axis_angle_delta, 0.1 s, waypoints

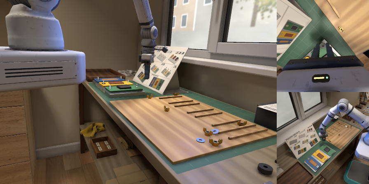R 602 90 104, 1 0 -100, -81 -59 0, 21. Base. Camera -95 -633 270, 64 73 -24, 76 -65 5

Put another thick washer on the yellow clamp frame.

position: 0.9 7.8 -0.1; rotation: 0.11 0.01 0.99 4.3; gripper: 0.0
base: -0.1 0.0 -0.1
